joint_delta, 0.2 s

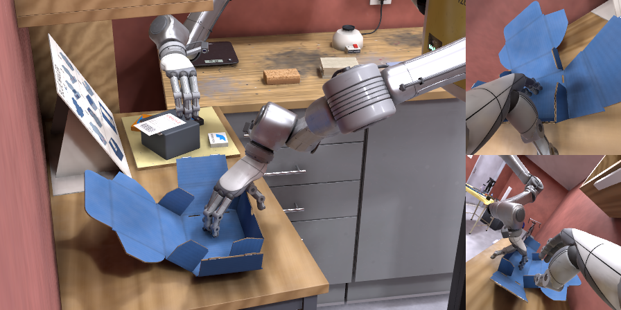R joints 89 56 -126 80 27 52 50, 674 -161 203, 2 47 -88, 5 88 47, 34, tips 15 26 134, 24 76 135, 7 76 135, -11 76 132. L joints 80 26 -110 100 42 -74 131, 619 13 18, -5 -2 -100, -93 -36 6, 104, tips 8 18 128, 25 -121 130, 9 -117 131, -11 -122 127. Torso joints 864. Base. Camera 985 1333 911, -23 -85 -47, -96 27 -1

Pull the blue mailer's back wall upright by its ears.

R501500500501500499500501t499500500i500500500m500500500r500500500 L510536494524510562439500t500500501i500500500m498510504 B500500500
